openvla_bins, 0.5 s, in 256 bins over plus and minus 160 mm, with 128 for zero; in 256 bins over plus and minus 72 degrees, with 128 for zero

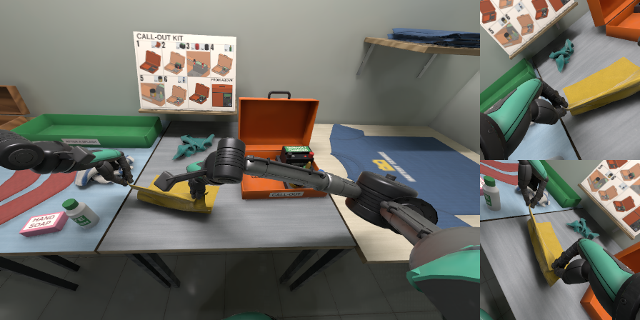R -119 96 447, -17 78 60, -53 -59 61, 0, tips 14 42 124, 25 49 125, 6 56 123, -10 43 56, -22 42 51. L -337 61 471, 9 75 65, -13 66 -74, 0, tips 16 -41 124, 24 -51 126, 7 -47 124, -10 -43 56, -22 -42 51. Base. Head -16 33. Camera 1278, 4 -75 -66

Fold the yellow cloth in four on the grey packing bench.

128 130 121 128 130 130 0 128 128 128 128 128 128 128 128 128 128 128 128 128 128 128 128 128 122 127 129 129 0 127 134 131 129 125 129 128 125 130 128 128 128 128 128 128 128 128 128 128 128
